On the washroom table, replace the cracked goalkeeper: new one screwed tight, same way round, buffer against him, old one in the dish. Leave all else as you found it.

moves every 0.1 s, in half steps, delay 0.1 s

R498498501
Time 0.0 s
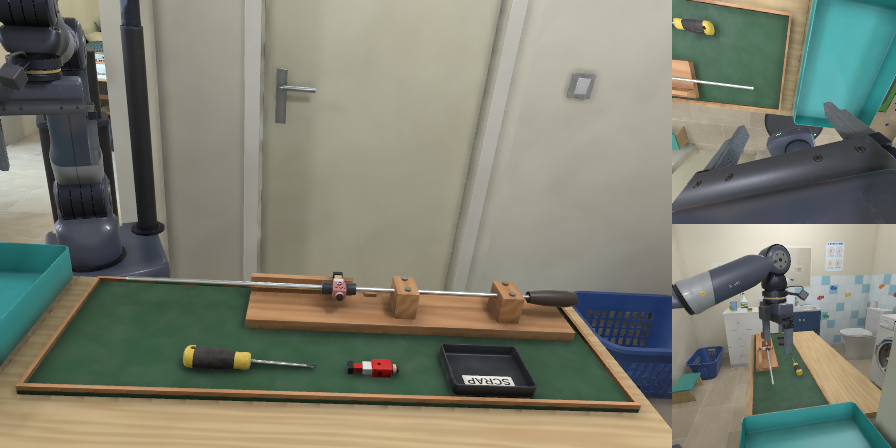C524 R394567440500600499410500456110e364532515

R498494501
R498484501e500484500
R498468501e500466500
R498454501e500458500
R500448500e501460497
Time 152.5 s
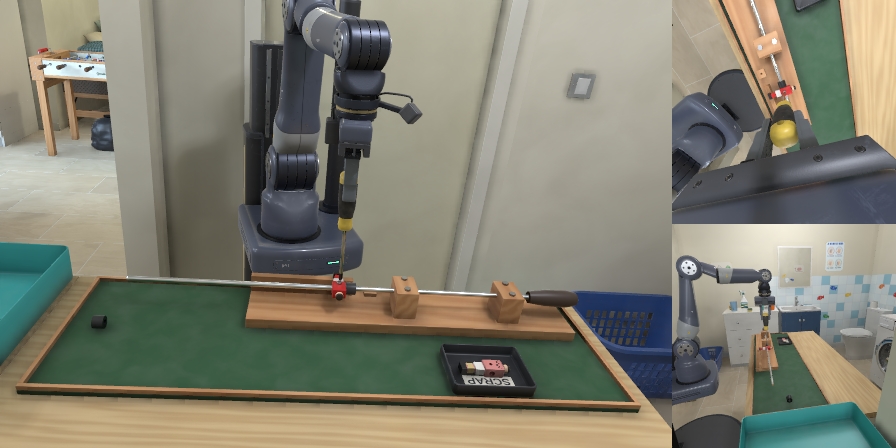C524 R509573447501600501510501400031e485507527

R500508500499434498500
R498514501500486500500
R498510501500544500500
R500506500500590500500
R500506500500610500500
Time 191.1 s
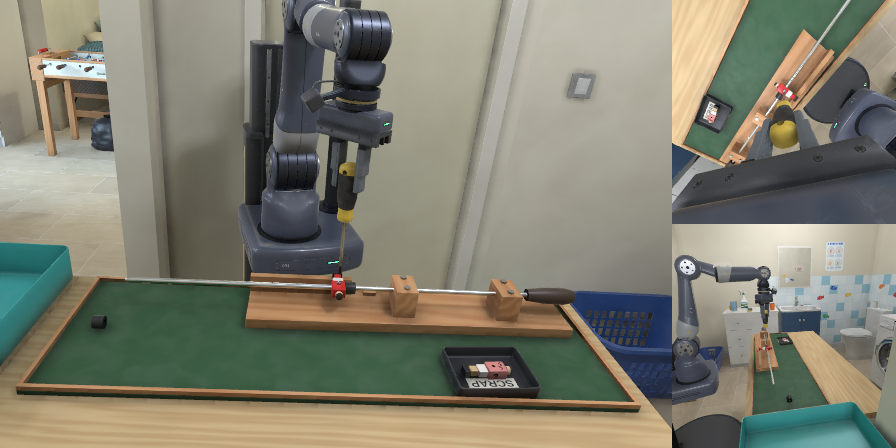C524 R508570448500600500418500557031e485506528

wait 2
R496486498501506497506
R492478491501512494500
R473492475502520484500
R454514457503530476500
R435530440508540466500
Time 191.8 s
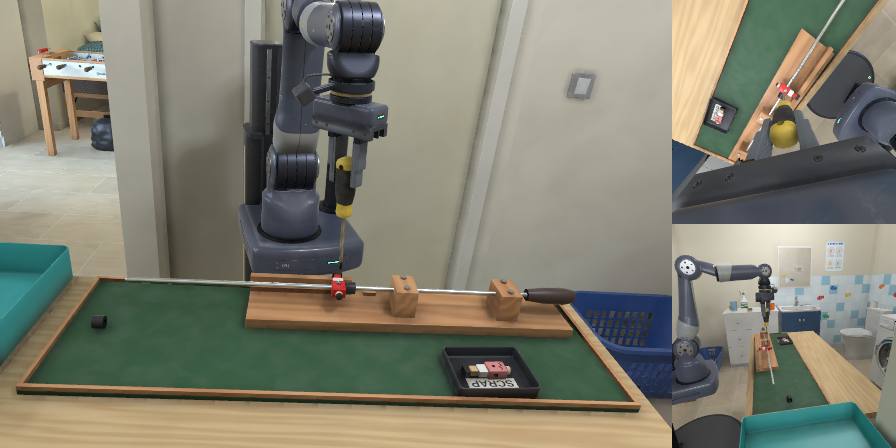C524 R505568444508600500425506566031e483507525

R426540430511546459500
R422548425515548458500
R425550425520548458500
R431554426522544458500
R433558430525542462500
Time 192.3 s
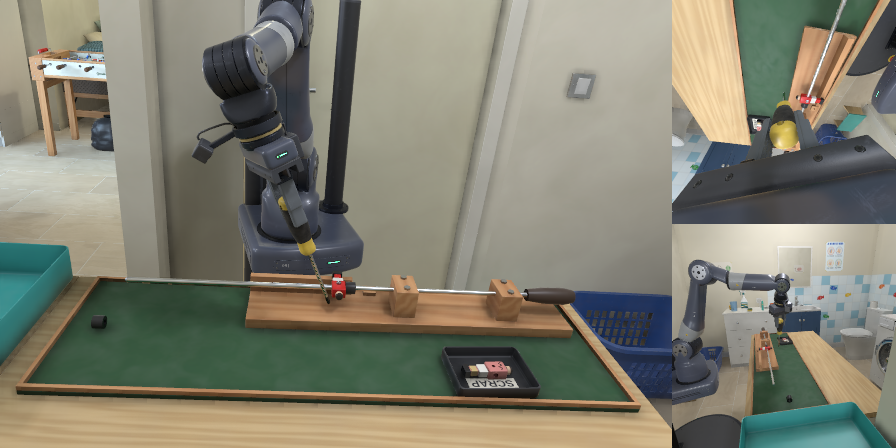C524 R485580425546589502464516592031e470516502

R438566433527538462500
R446570442525532466500
R461576461519522478500
R473582482509512489500
R475582495
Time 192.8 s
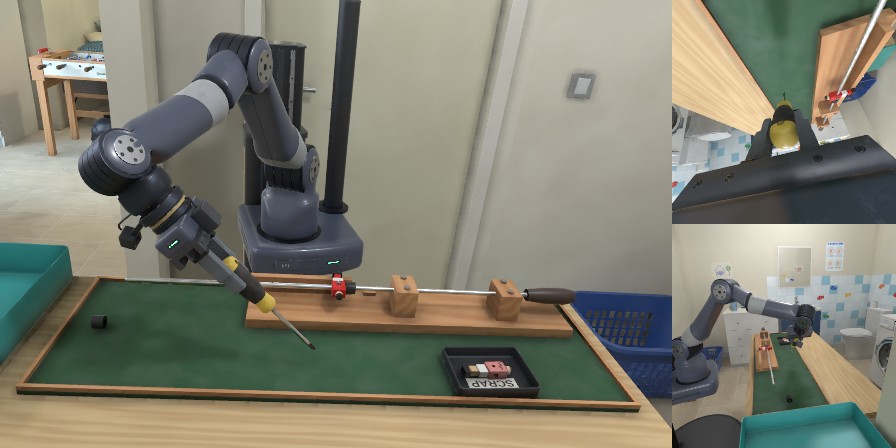C524 R470600410570571503495501600031e456534483

R466580499500500500500
R461582500501500502506
R464582500
R472572502
R482560502
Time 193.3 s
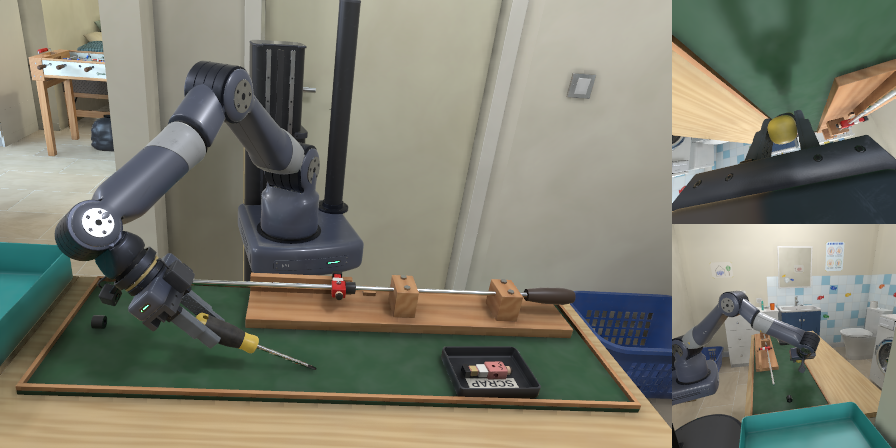C524 R461622409571570503496500600032e449545476

R489546502
R494534502
R497516502499498503500
R498504501
hold
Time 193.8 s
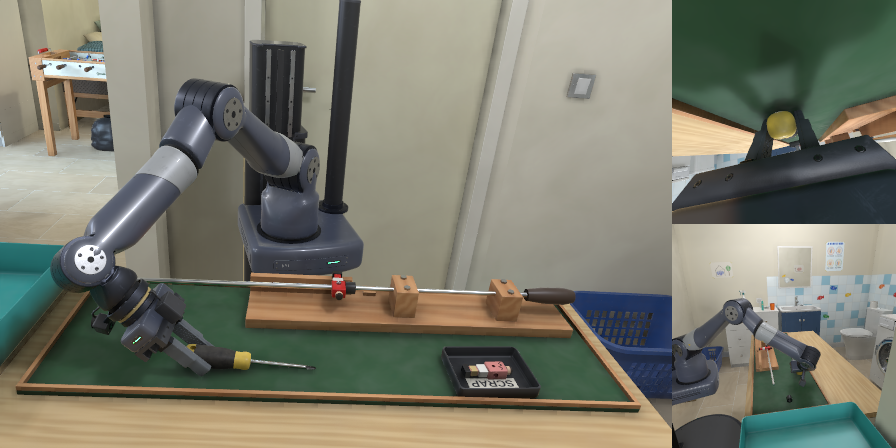C524 R459631409571570503495500600032e447549474

R501500502499500503500
hold
hold
R499500503500500500515
hold
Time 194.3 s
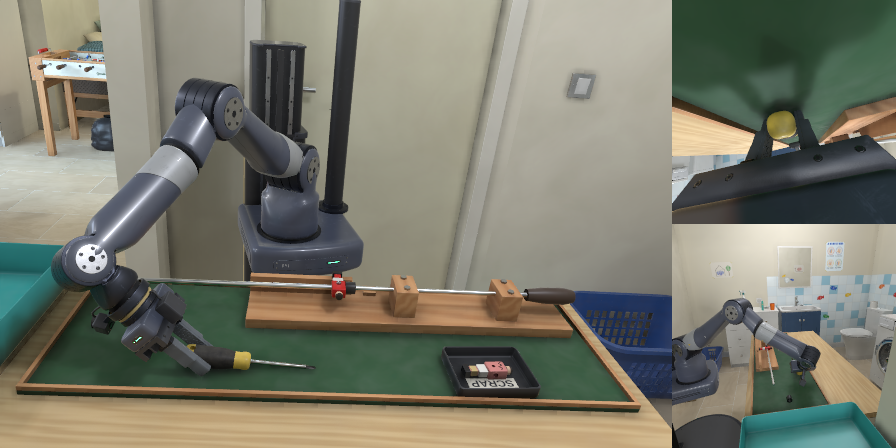C524 R459631409571571503495500600032e447549474

hold
R501500502
R501496502
R501478502
R499458503
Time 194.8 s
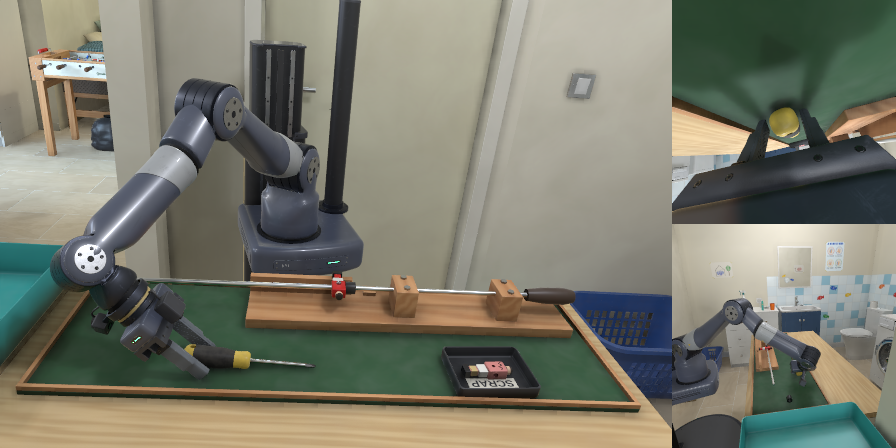C524 R459630409571571503495500600046e448548475

R484446508500500507500
R462444519500500517500
R426456533498500533500
R396472546498500547500
R379478553497500553500
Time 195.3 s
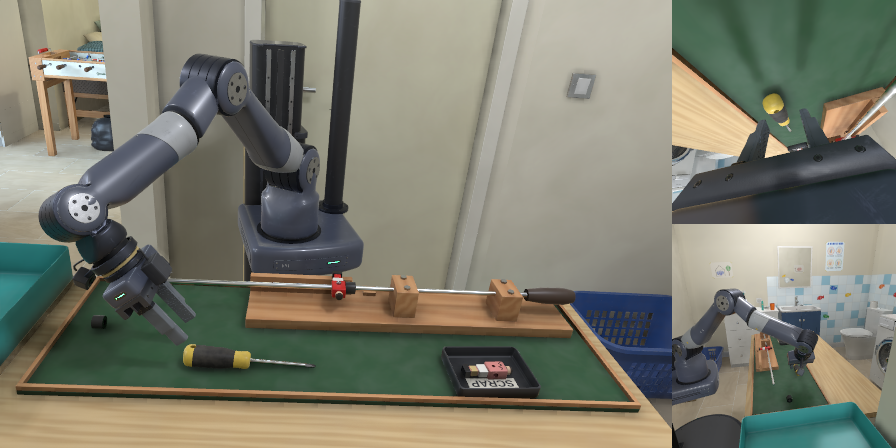C524 R444618416553585502496500600046e448537484

R374478557497500556500
R376480555497500556500
R382480551497500553500
R404486541499500544500
R429500531498500533500
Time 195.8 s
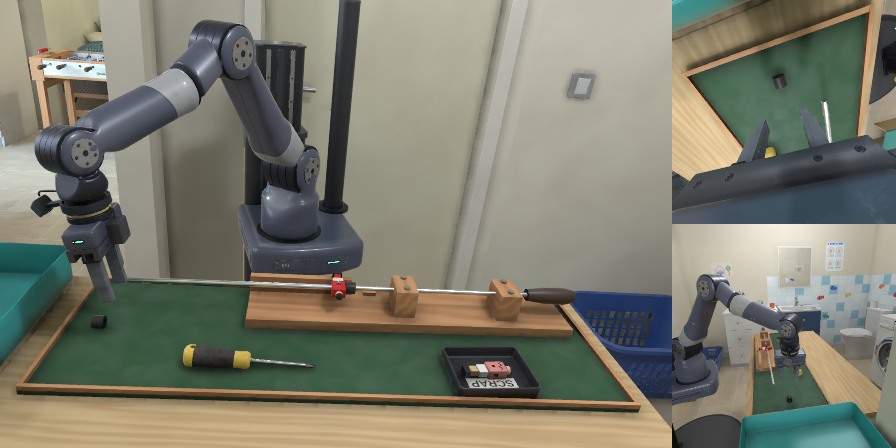C524 R413613429508600500496500600046e449525497

R462526519500500517500
R484548508500500507500
R498550501
R501538502
R501518502
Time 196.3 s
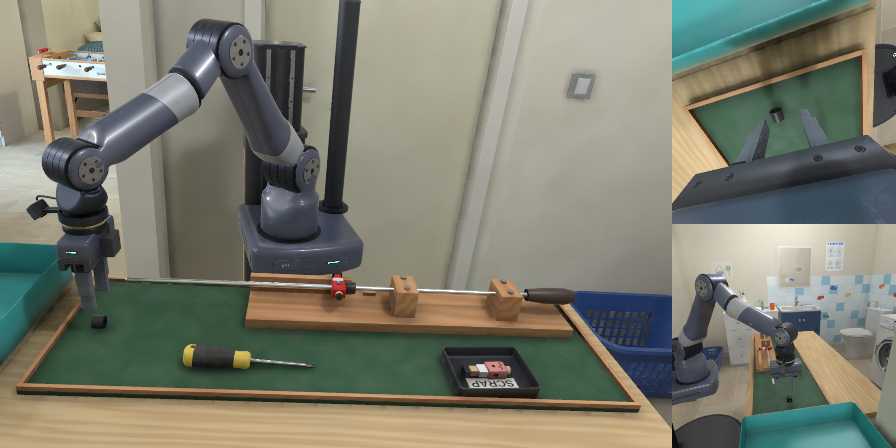C524 R408623432501600500496500600046e448527496

hold
R501500502
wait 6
R503498501
hold
hold
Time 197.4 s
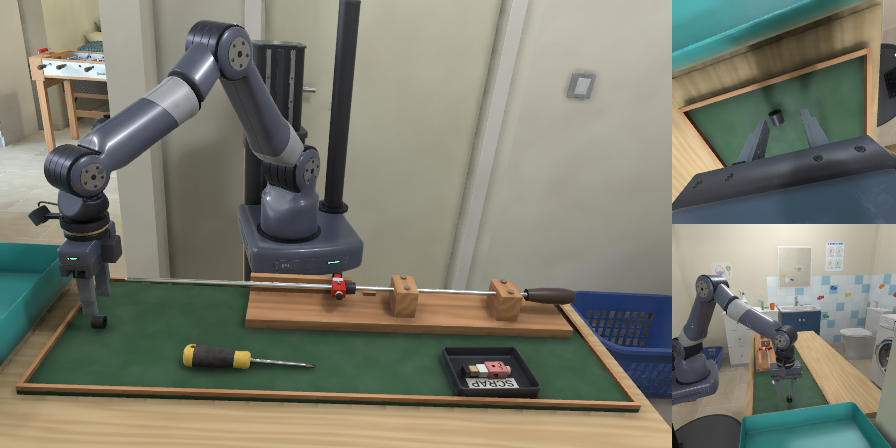C524 R408624432501600500496500600046e447527495

hold
R500508493501500502492
R500520486
R502530484
R501532487
R503530493
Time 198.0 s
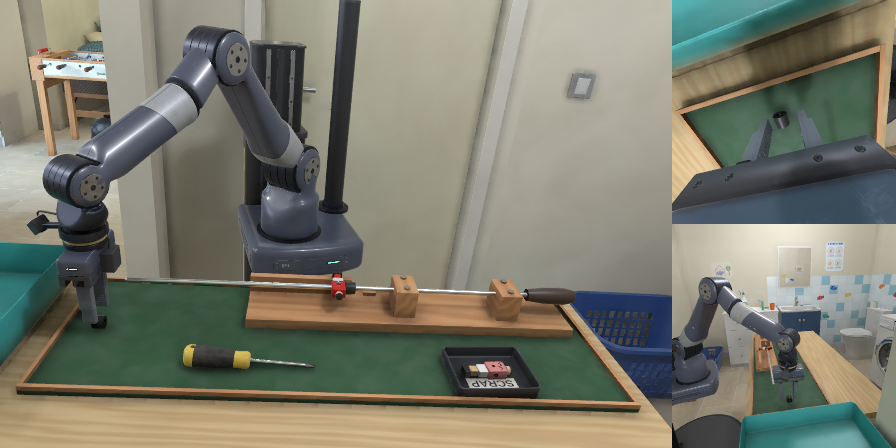C524 R408628429500600500496500600038e447530492

R502522499
R501510502
hold
hold
hold
hold
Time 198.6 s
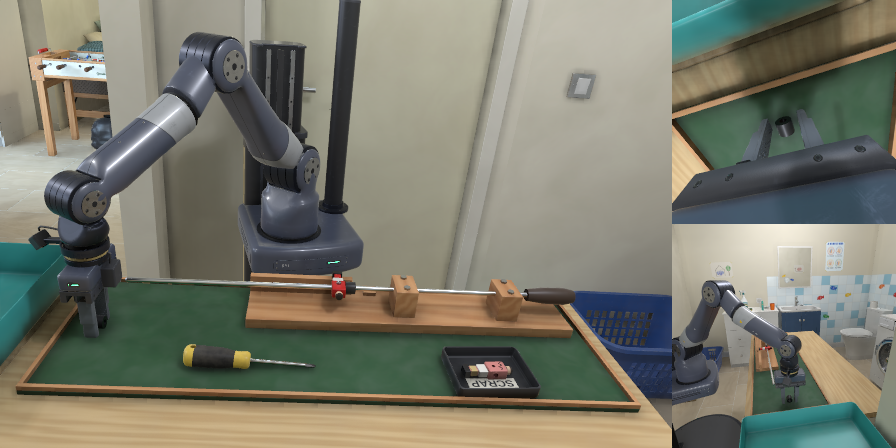C524 R408633428500600500496500600038e446532490

hold
hold
R500500500500500500462
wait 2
R499498503
hold
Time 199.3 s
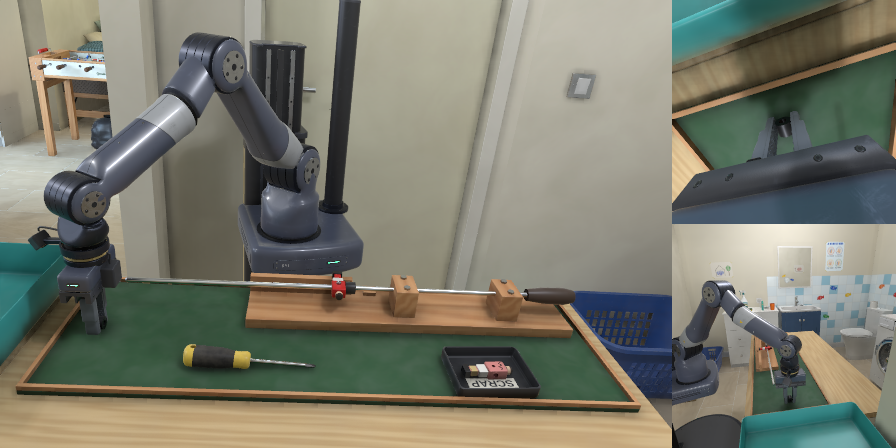C524 R408633428500600500496500600020e446532490

hold
R501488502
R501470502
R501454509
R503446522500498500500
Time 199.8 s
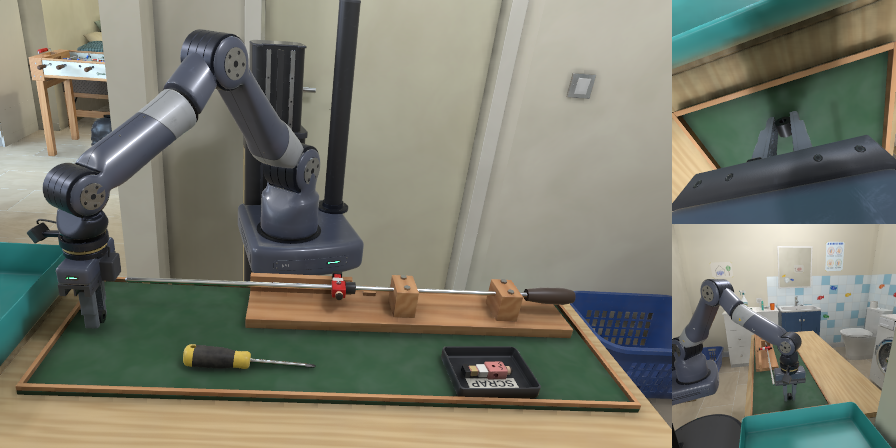C524 R408627429500600500496500600020e447529492

R503452539
R505472554
R505486557
R503494544500498500500
R502496528
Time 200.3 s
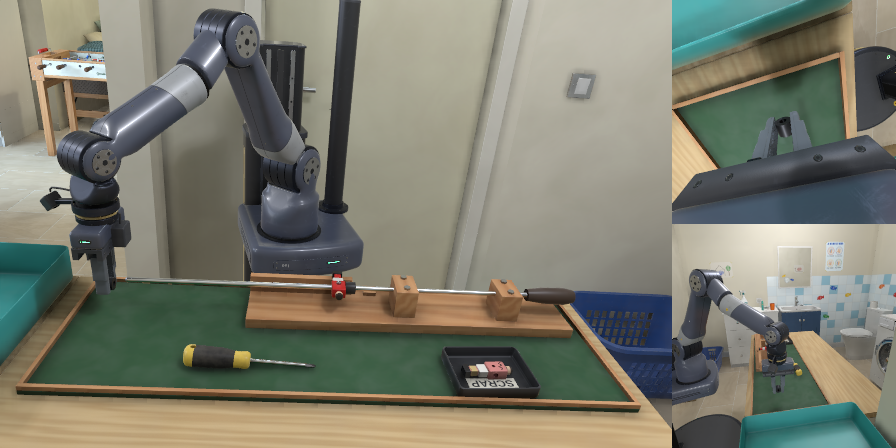C524 R409620440500600500495500600020e450522501

hold
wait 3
R501500502
hold
hold
hold
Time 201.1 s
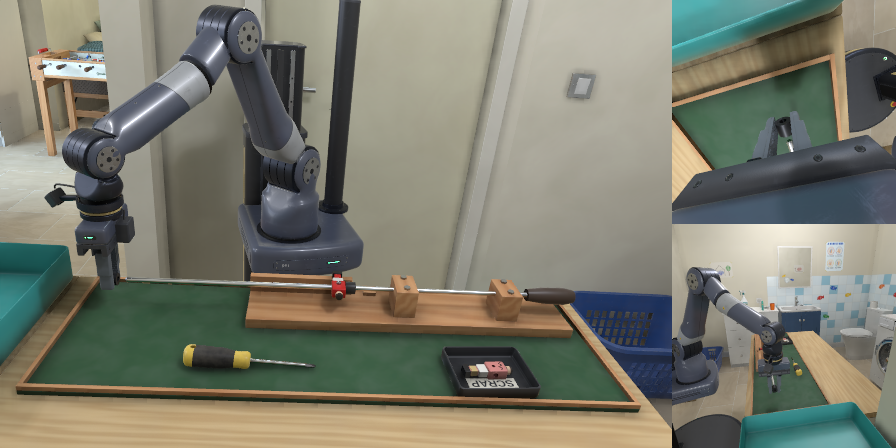C524 R409620442500600500495500600020e450521503

hold
R503498501
R507498500
R510498500
R511500502
R511500502
R512500499
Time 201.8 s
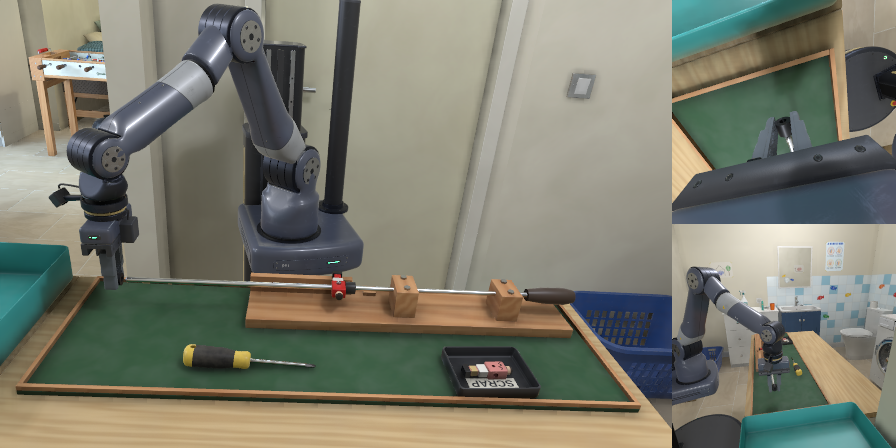C524 R411620442500600500495500600020e451520503

R510498500
R511498502
R511498502
R511500502
R508500502
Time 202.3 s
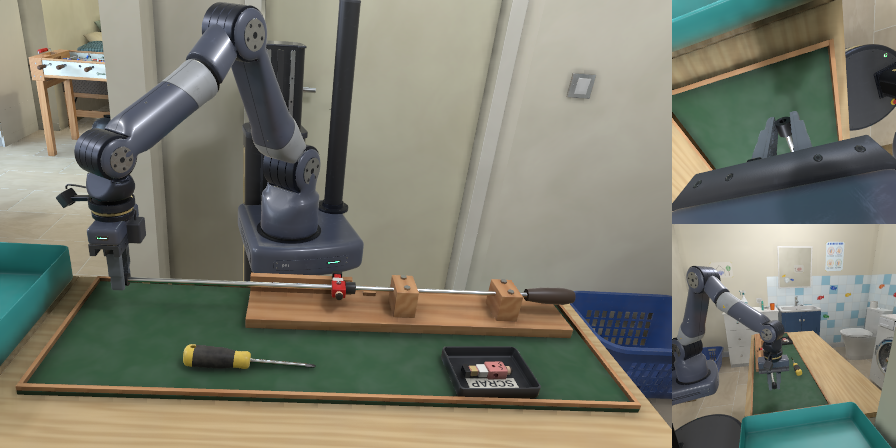C524 R415620442500600500495500600020e453519504

hold
hold
hold
R518498502
R538498503
R567498506
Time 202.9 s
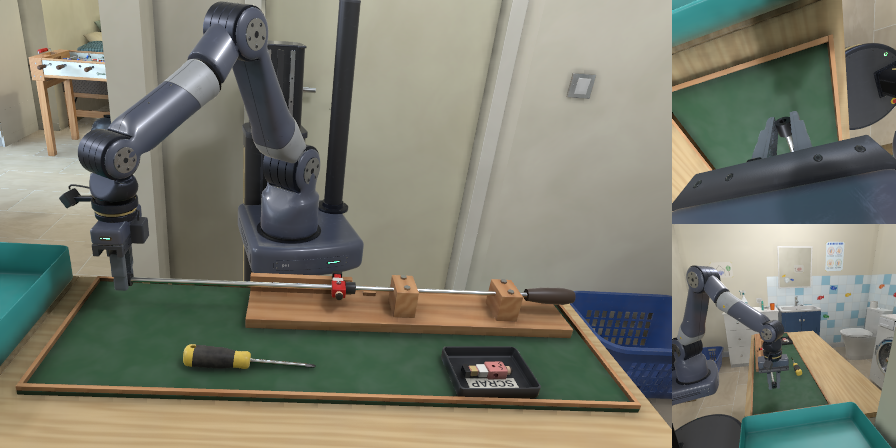C524 R418620443500600500495500600020e455518505

R589500507
R605498509
R609498508
R609498508
R608500509
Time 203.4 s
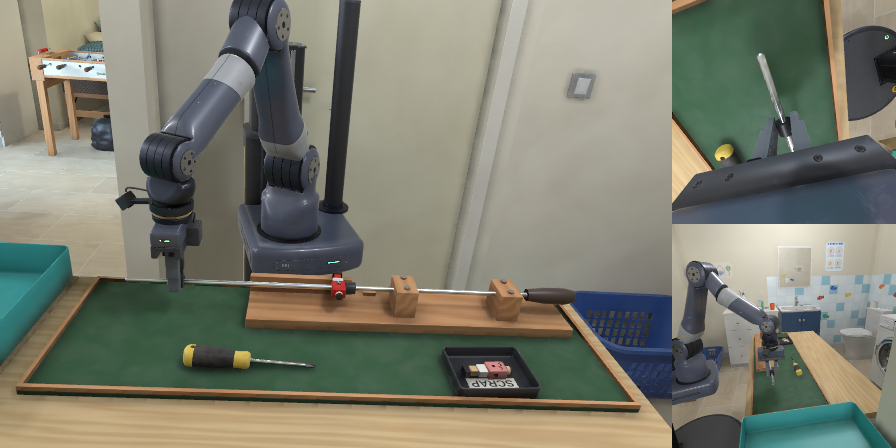C524 R443620444499600500495500600020e468513509

R609498508
R607498507
R608500509
R608498509
R608498509
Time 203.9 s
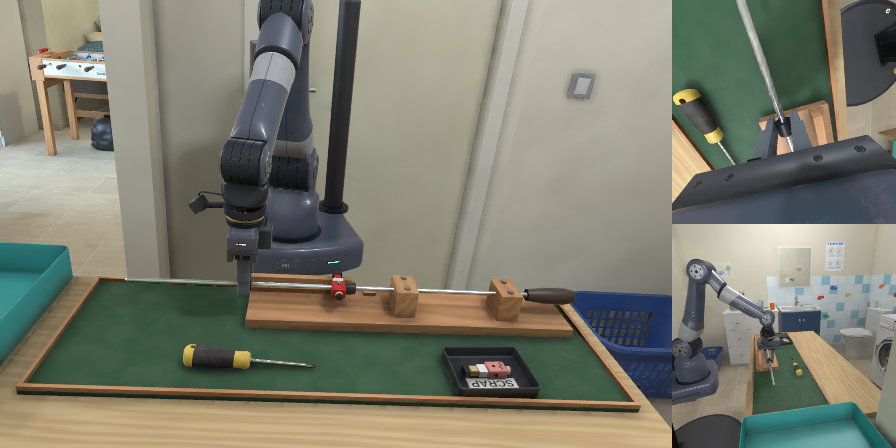C524 R470620445499600500495500600020e476511512

R605500509
R597500507
R581500505
R556498503
R533498502
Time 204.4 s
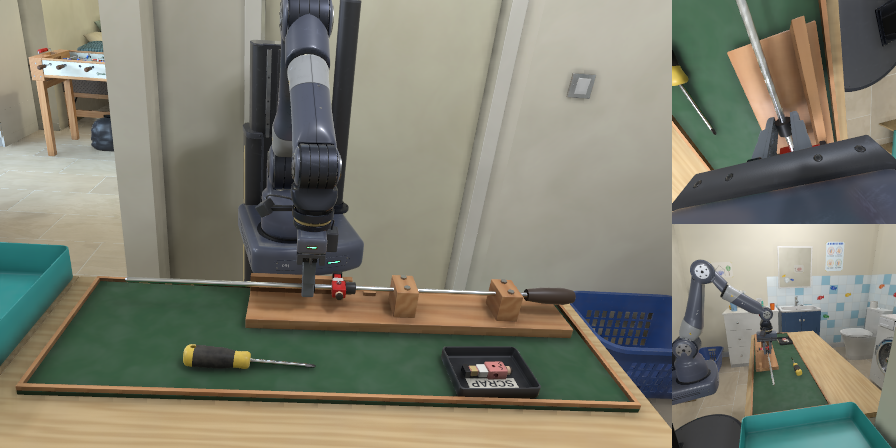C524 R498620447500600500495500600020e486511513

R516500502
hold
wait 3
R498498501
hold
hold
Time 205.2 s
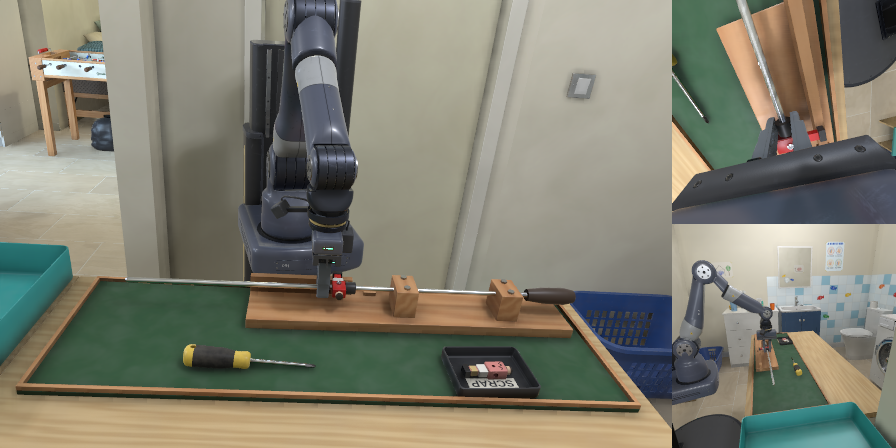C524 R502620447500600500495500600020e487511513

hold
hold
hold
R497500499
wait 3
R503498501
R506498501
R508500502
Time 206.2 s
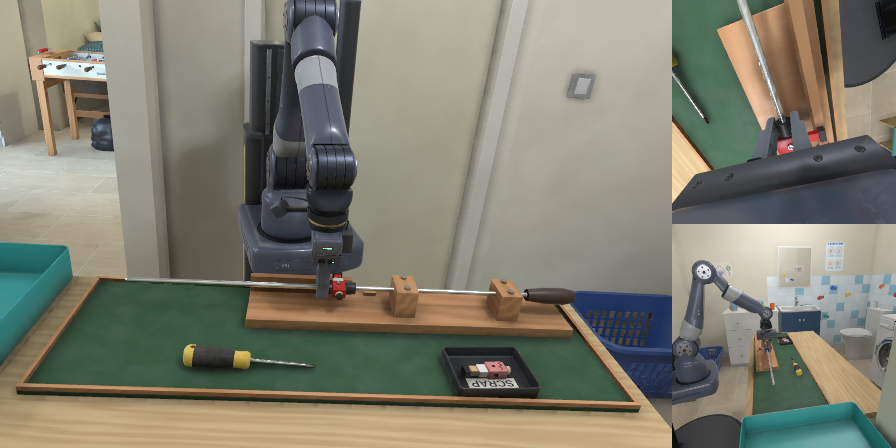C524 R502620447500600500495500600020e487511513

R507500500
hold
R503498501
hold
hold
hold
R500500500500500500500
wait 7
R500500500500500500518
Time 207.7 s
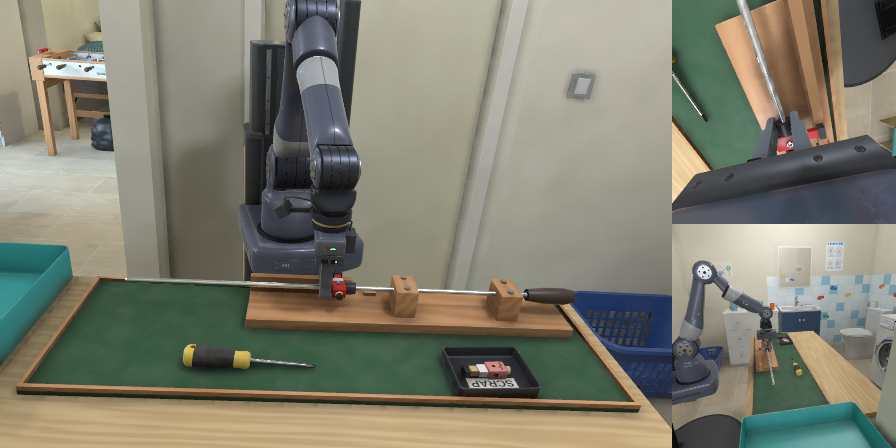C524 R503620447500600500495500600020e487511512

hold
hold
R498498501
R498494501
R501482502
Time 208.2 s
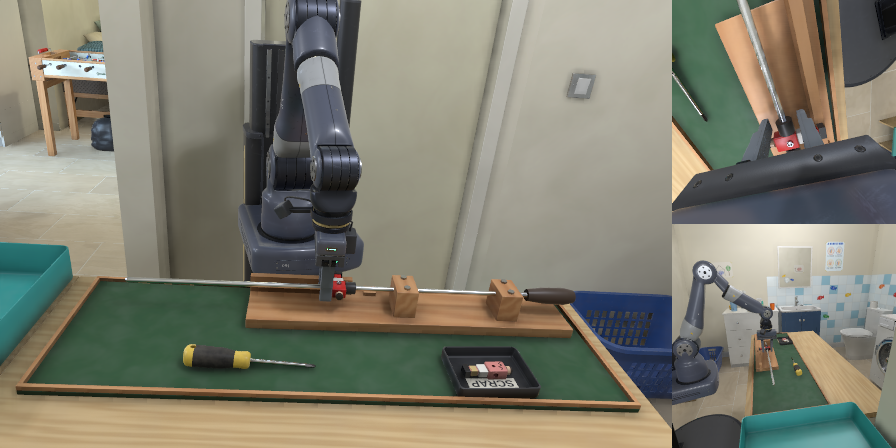C524 R503620447500600500495500600038e487511512

R503464501
R501436504
R498414511
R497410531
R497420548
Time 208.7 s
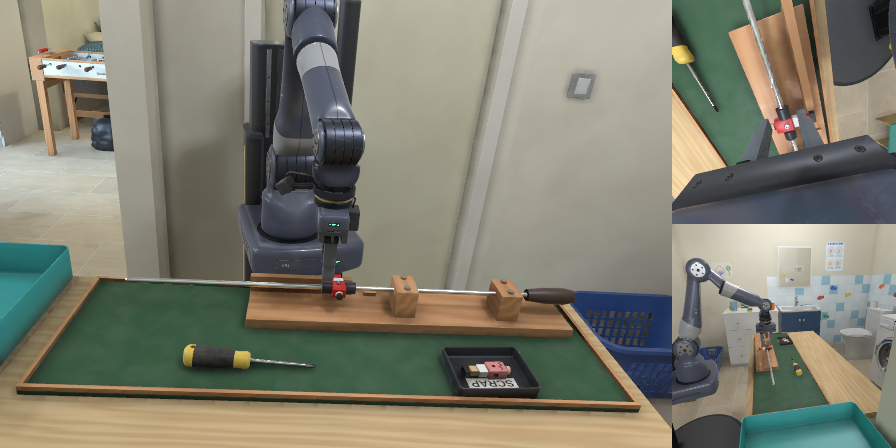C524 R503605449500600500495500600038e485507524

R496432558
R495452554
R497468538
R497482521
R498492508
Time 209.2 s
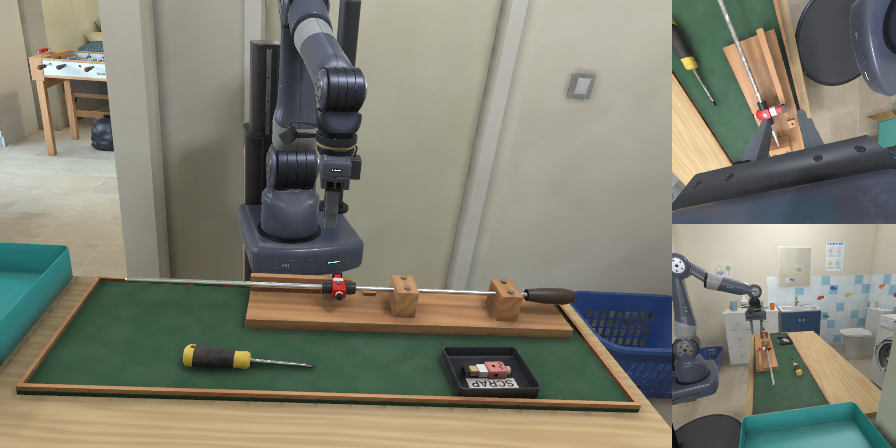C524 R502591461500600500495500600038e481505538

hold
hold
R498500501
R498500501
hold
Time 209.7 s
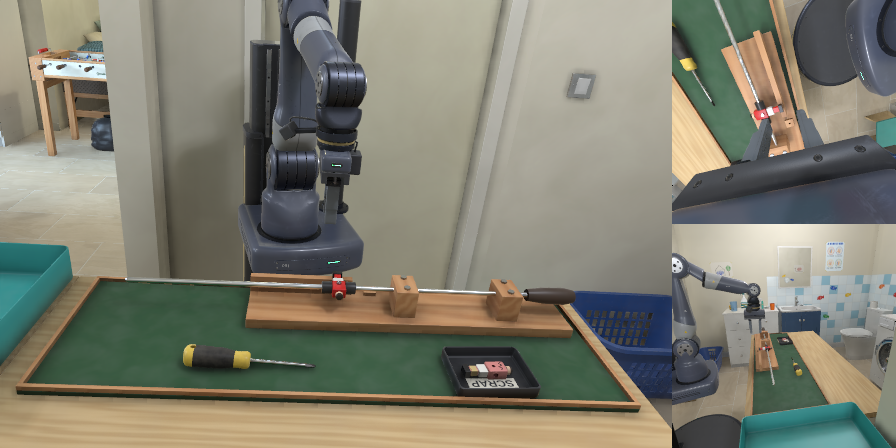C524 R502590462500600500495500600038e481505539

hold
hold
hold
hold
hold
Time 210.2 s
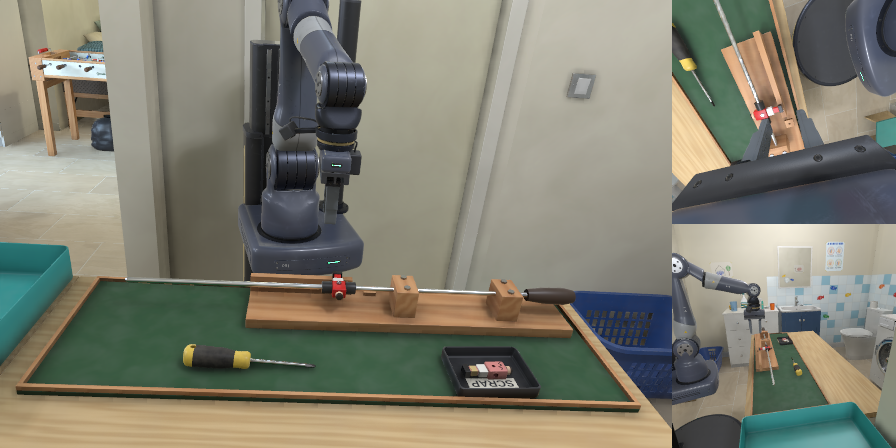C524 R502590462500600500495500600038e481505539

hold
hold
hold
hold
hold
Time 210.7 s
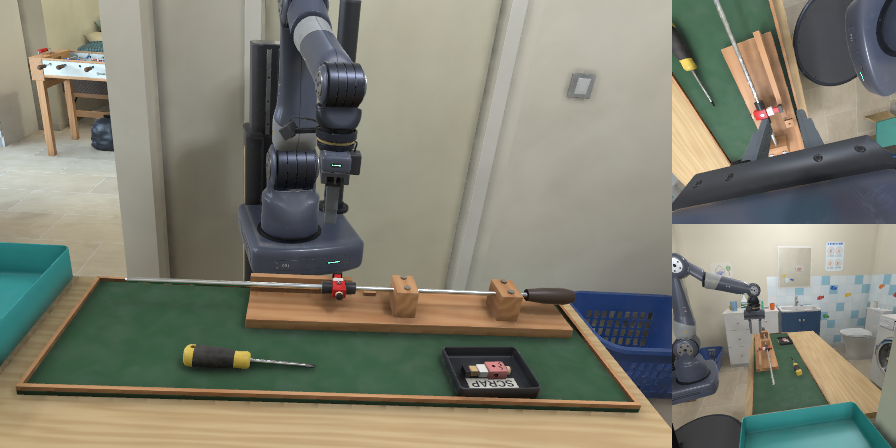C524 R502590462500600500495500600038e481505539

done
